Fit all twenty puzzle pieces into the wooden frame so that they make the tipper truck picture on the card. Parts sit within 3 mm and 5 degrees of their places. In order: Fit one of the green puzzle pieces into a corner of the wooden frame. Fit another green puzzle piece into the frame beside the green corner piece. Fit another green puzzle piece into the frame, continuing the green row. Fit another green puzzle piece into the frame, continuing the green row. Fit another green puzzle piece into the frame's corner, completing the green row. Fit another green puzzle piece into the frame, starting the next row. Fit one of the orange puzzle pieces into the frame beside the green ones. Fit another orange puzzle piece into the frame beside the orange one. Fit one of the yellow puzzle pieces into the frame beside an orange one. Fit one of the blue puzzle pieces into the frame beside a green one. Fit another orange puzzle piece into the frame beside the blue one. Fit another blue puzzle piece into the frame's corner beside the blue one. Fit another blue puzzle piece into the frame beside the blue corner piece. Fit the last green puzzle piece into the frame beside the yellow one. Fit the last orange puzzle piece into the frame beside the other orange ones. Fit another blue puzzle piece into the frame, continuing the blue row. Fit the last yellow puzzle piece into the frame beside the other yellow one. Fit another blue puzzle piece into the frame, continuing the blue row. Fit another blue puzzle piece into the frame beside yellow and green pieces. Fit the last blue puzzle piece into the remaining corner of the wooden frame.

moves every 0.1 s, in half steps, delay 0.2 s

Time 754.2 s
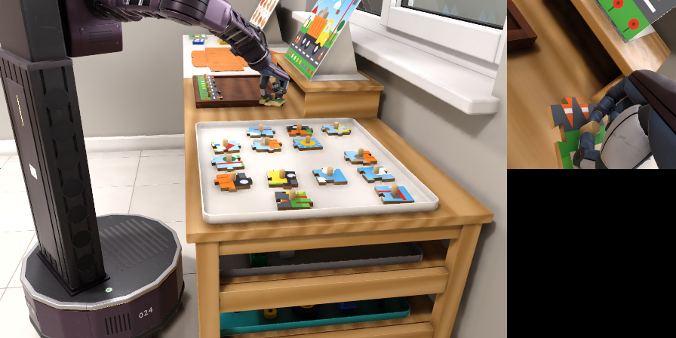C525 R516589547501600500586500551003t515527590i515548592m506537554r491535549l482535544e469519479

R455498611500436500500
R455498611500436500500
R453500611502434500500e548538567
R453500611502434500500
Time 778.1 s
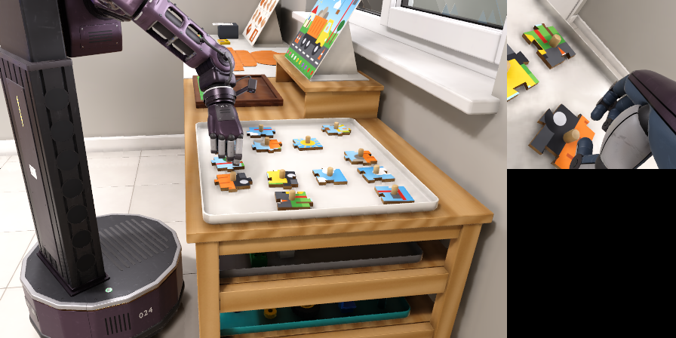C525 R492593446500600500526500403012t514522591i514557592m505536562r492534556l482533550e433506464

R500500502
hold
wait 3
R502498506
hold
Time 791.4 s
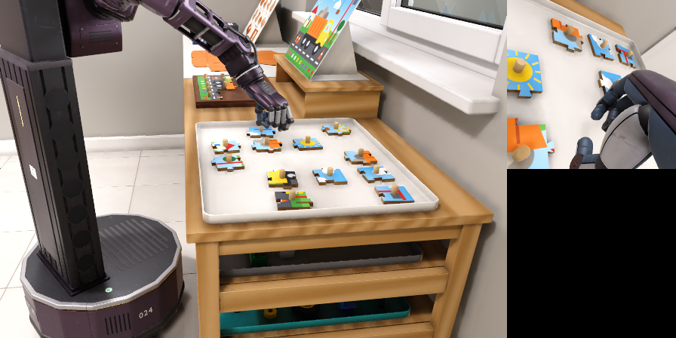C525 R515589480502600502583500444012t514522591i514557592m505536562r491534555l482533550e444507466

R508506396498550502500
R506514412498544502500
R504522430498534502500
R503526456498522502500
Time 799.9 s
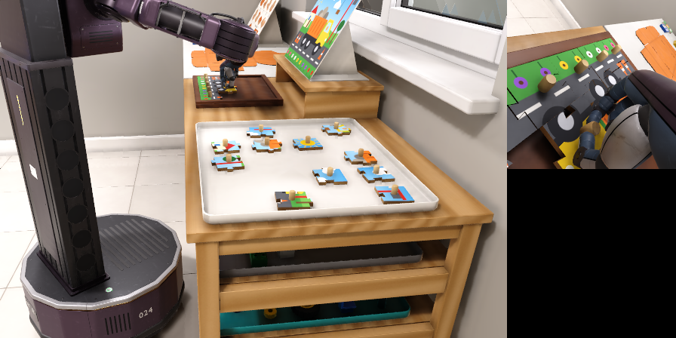C525 R482597602499600504456496590002t515527590i516548592m505537555r491536548l482534544e490544515

hold
hold
hold
R498502502
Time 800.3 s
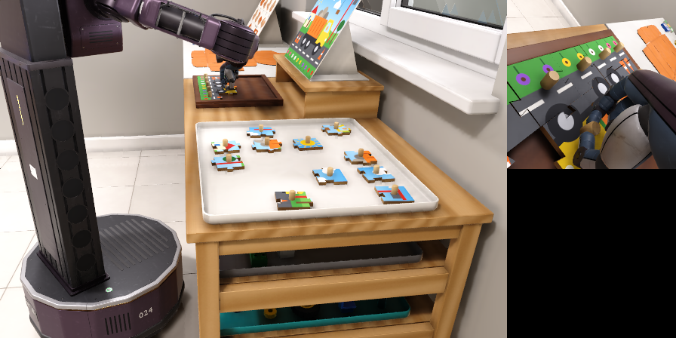C525 R482598602499600504456496590002t515527590i516548592m505537555r491536548l482534544e490545515

R500506502t501503499i500497498
Rt500501500i500499500
Rt500499500i500501500
R498500500t500497500i500503500
Rt500495500i500505500
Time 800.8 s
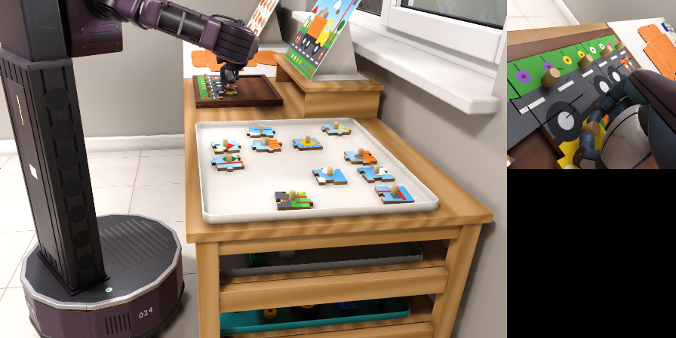C525 R482599602499600504456496590003t515527591i515548592m505537555r491536548l482534544e490545516

Rt499493500i499509499m500500504r500500501l500500501
Rt500497500i499507499m500500505r500498505l500500503
Ri499503500m500500505
Rt500501500m500500504r500500503
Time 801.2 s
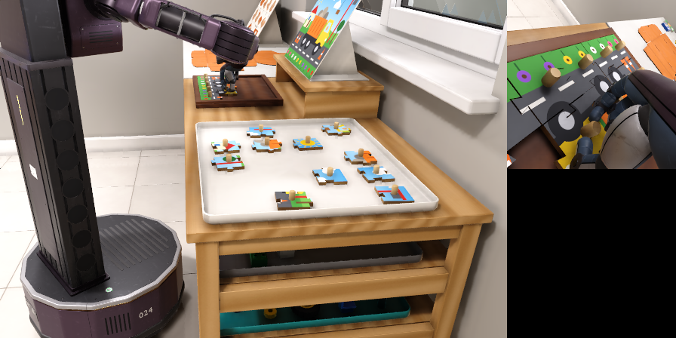C525 R482599602499600504456496590012t514521591i515555592m505537557r491536549l481534545e490545516

Rt500501500m500500503r500500502l500500501
R498496500l500500501
R498480500r500500502
R498462496500502500500l501500501
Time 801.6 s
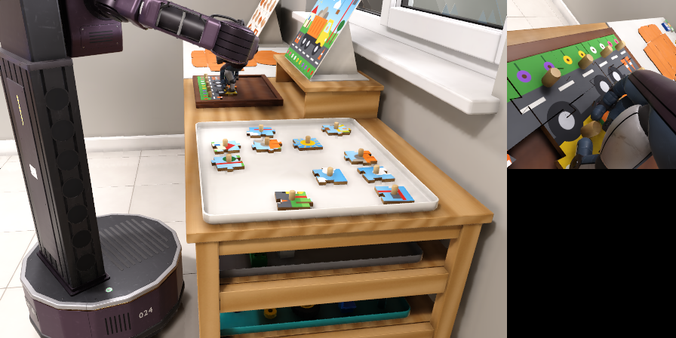C525 R482599602499600504456496590012t514522591i514557592m505537562r491534554l481534548e490545516

R500452472498504500500r500500501
R500454442498506500500
R502468412500510500500
R503484394500512500500l500499501
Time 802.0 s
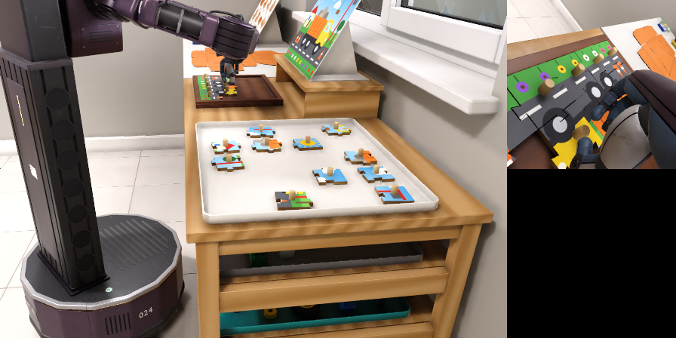C525 R482592598499600503458497591012t514522591i514557592m505537562r491534555l482534549e490542513

R503496384498512500500
R503500382498512500500
R503500384498512500500
R503500384498512502500
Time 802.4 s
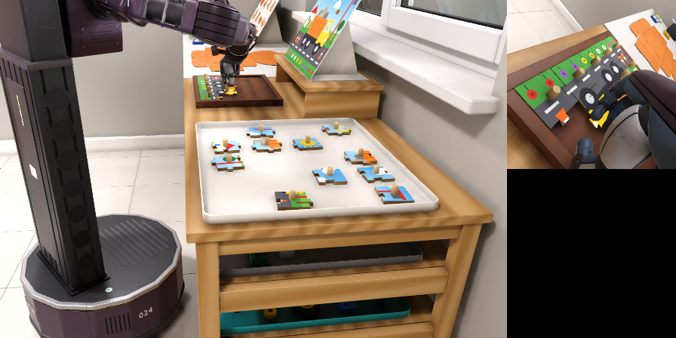C525 R483589576500600503465497594012t514522591i514557592m505537562r491534555l482533550e482532494

R503498384498512502500
R503500384498512500500e425442445
R505500384498512500500
R505500384498512500500
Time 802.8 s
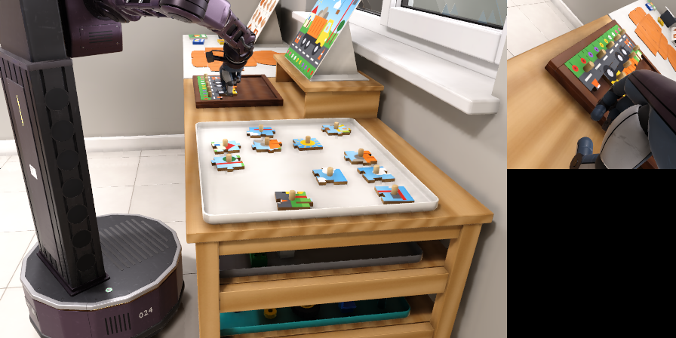C525 R484589552500600502474498596012t514522591i514557592m505537562r491534555l482533550e468517479

R505500382498512500500
R505500384498512500500
R505500384498512502500
R505500386498512502500
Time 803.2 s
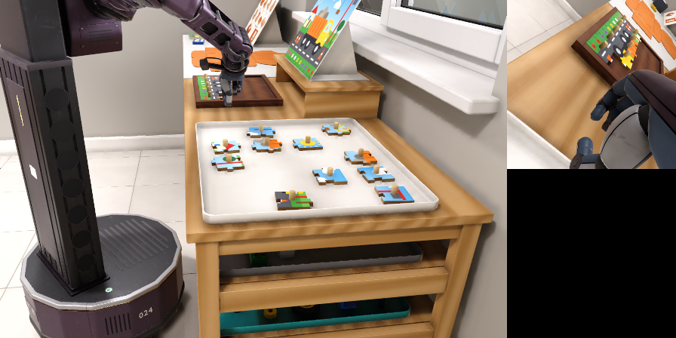C525 R485588528501600502482498598012t514522591i514557592m505537562r491534555l482533550e453509470

R505502388498512500500
R505508396498512500500
R504516412496510500500
R502522432496506500500
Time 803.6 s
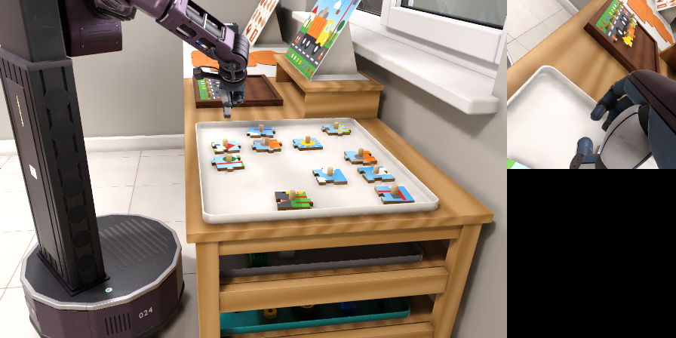C525 R486589505500600502491498600012t514522591i514557592m505537562r491534555l482533550e441508465

R503526456496504500500
R502526476
R501518490498502502500
hold
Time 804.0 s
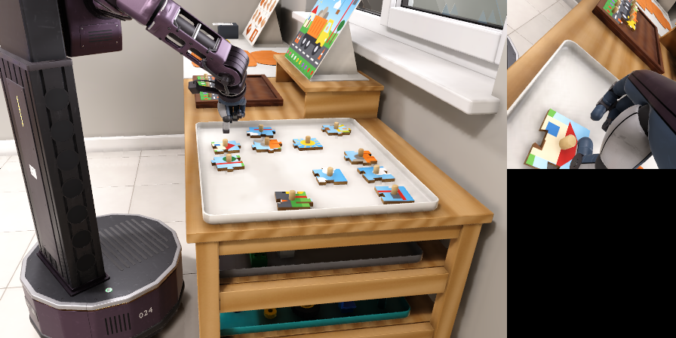C525 R487594492501600500495500600012t514522591i514557592m505537562r491534555l482533550e437511463

hold
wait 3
R502500504
hold
hold
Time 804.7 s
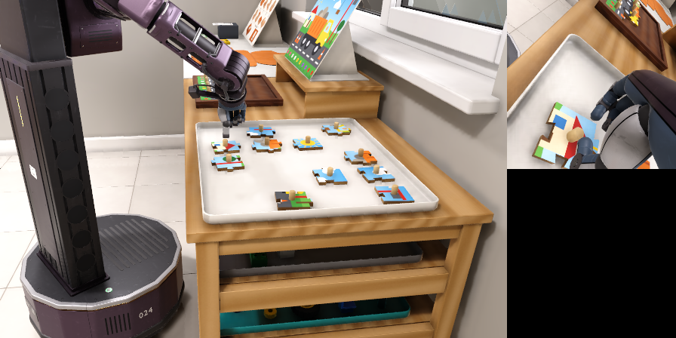C525 R487595491500600500496500600012t514522591i514557592m505537562r491534555l482533550e438512463

hold
R500508504
R500518506500500498500i500499500
R500526506t500503499i500496498m500500499r500500499
R500528504t500505500i500495500m500500501r501500500
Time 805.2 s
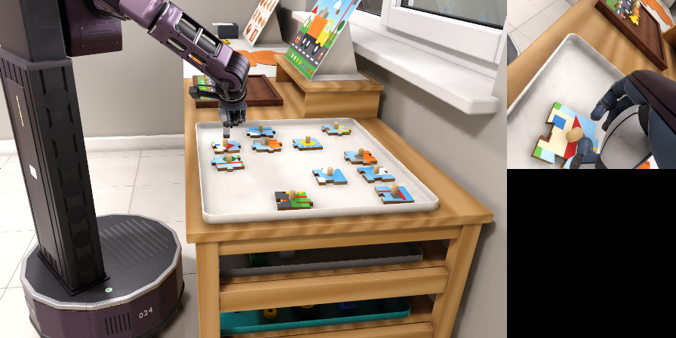C525 R487596491500600500496500600012t514522591i514557592m505537562r491534555l482533550e439512464

R500522502i500495500m500500501
R500512502i500496500m500500501r500500501
Ri500495500
Rt500502500i500495500
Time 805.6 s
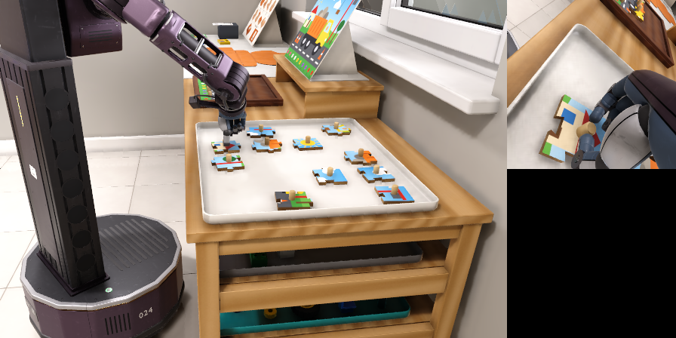C525 R487601492500600500496500600006t514526590i515552592m505537562r492534555l482533550e440515464

Rt501500500i500499500
R500500502t500500498i500498498m500500499r500500499
Rt501503497i501497497m500500497r500500497l501500498
R500490502t500503498
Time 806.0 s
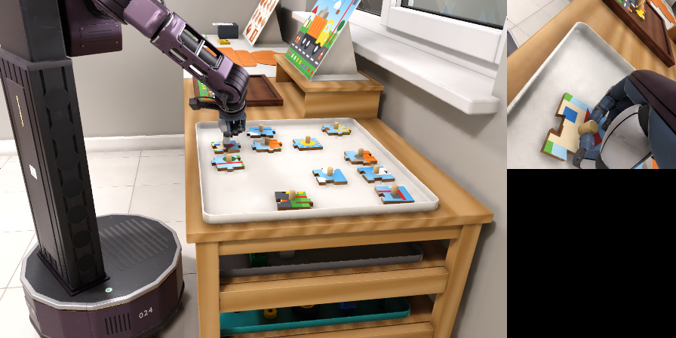C525 R487602492501600500496500600003t514527591i515549592m505537563r492534556l482533550e440516464

R500472502t500504499i500496499m500500497
R499452514i500496499m500500497r500500498l500500498
R500442534r500500498
R502448564t501504499m500500497r500500498l500500498
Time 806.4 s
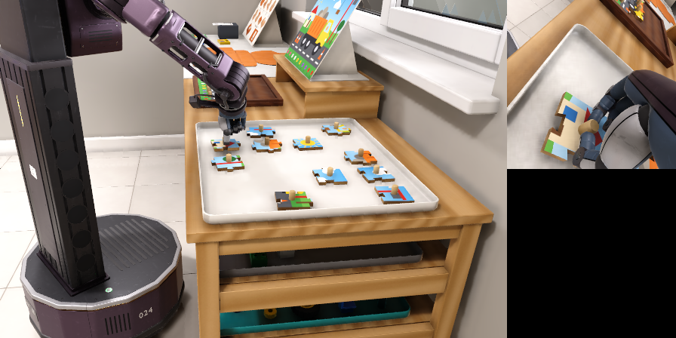C525 R487599492501600500496500600002t515527589i515548591m505537559r492534553l482533548e439514464

R502466592i501496498r500500498l501501498e519472511
R503484612500502500500
R502494620m500501498r500501498l500501499
R502496620502502500500
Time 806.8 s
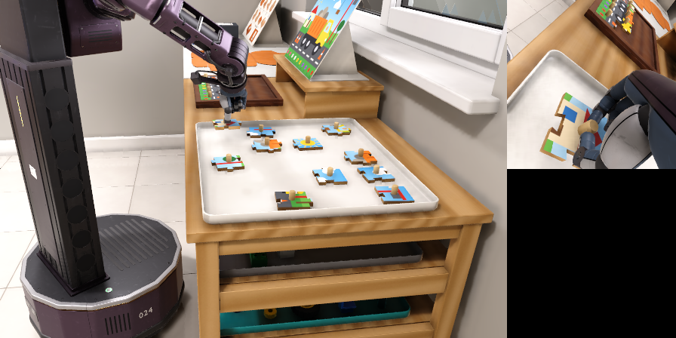C525 R488590503501600499496501600002t515528590i515548591m506537556r492534551l482533546e439508464

R502498620502502500500
R502500622502502500500
R502500620502502500500
R502500622
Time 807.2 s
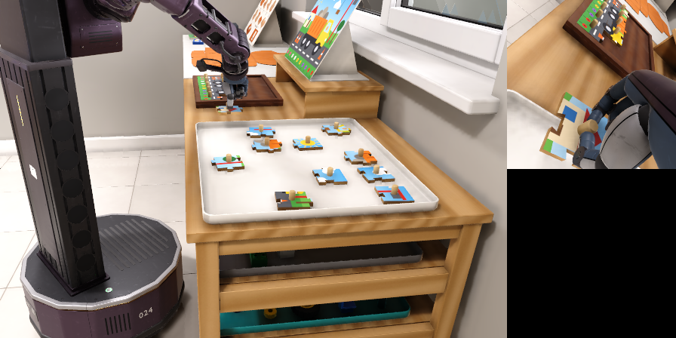C525 R488589527500600499498501600003t515528590i516548591m506538554r492535549l482534545e451506469

R502500620500502500500
R502500620
R502498620502504500500
R502498620
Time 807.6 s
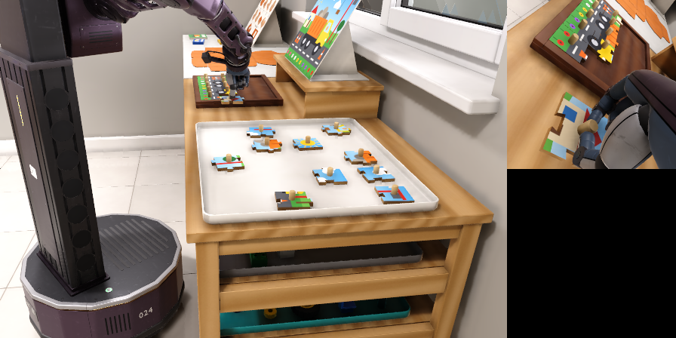C525 R489589551500600500498500600003t515528590i516548591m506538554r492535549l482534545e466511477

R503498618
R502500620500502498500
R502500620500504498500
R503500618
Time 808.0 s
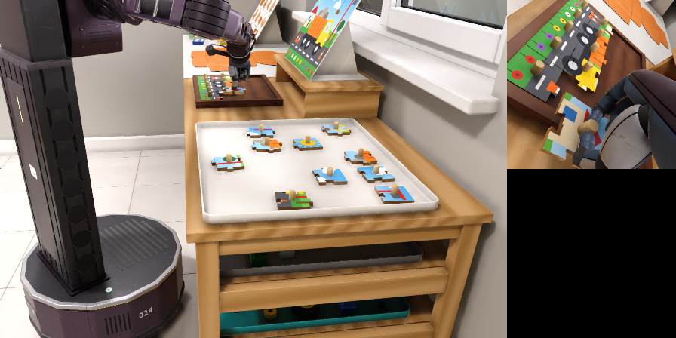C525 R489589575499600500500500600003t515528590i516548591m506538554r492535549l482534545e479530489

R501498618
R501500618
R501500618500502498500e521538618
R501500618e515526617
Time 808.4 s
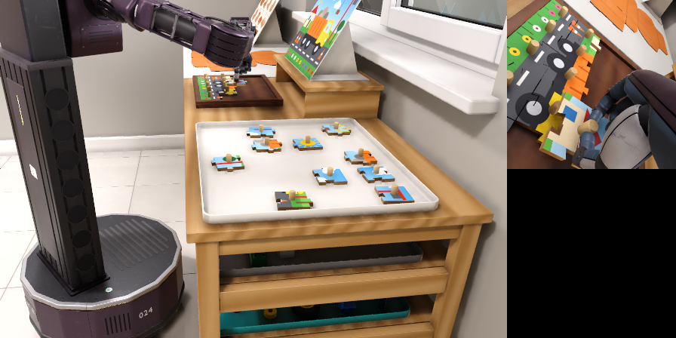C525 R490589599500600500501500600003t515528590i516548591m506538554r492535549l482534545e487547510

R501498616
R501500614502502500500
R503500612
R502504600500502498500
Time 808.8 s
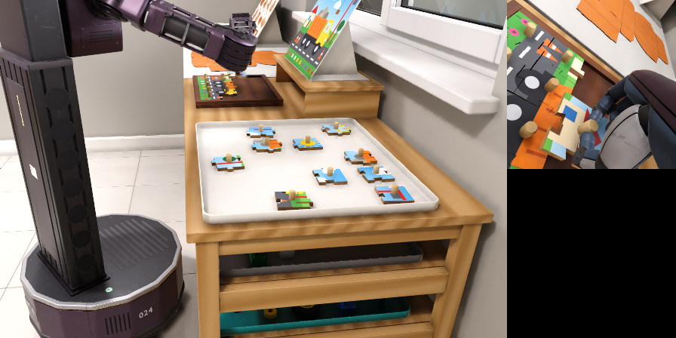C525 R490589623500600500502500600003t515528590i516548591m506538554r492535549l482534545e490553534

R501510582
R500518560
R500526534
R501522514
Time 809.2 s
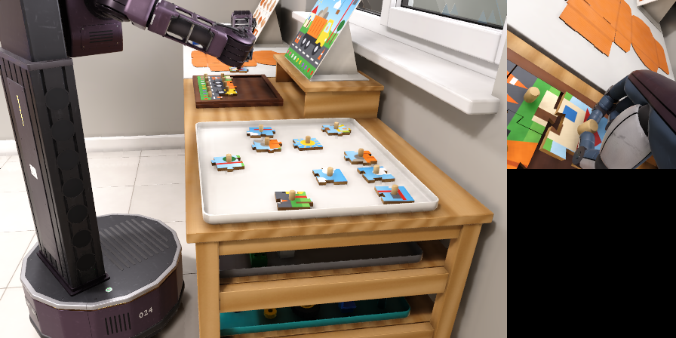C525 R490590644500600500504500600003t515528590i516548591m506538554r492535549l482534545e488555555

R500512504
hold
hold
hold
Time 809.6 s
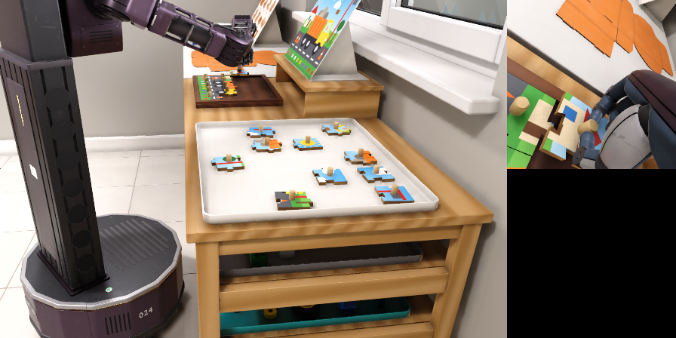C525 R491594648500600500504500600003t515528590i516548591m506538554r492535549l482534545e486556559

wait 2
R496500496
hold
R496498498
hold
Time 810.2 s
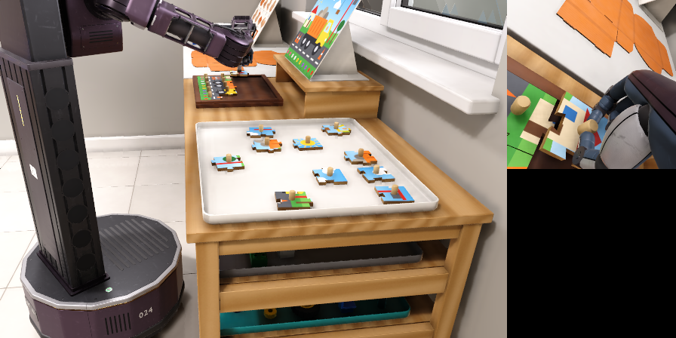C525 R491594648500600500504500600003t515528590i516548591m506538554r492535549l482534545e486556559

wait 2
R500502500504498498500
R500506502508494497500
R500510500
R498508500
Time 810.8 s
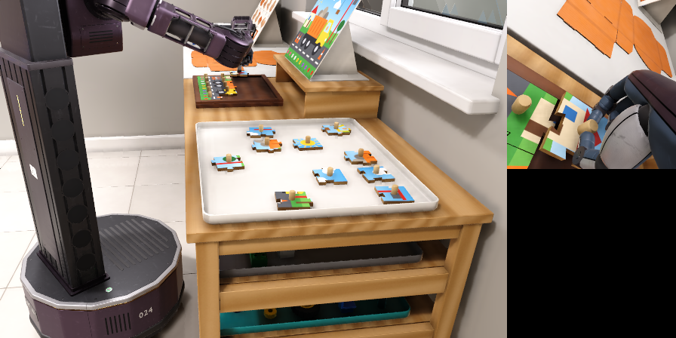C525 R491594648501600502503498600003t515528590i516548591m506538554r492535549l482534545e486556558

R498506500
R498506500
R498508500
R498510500
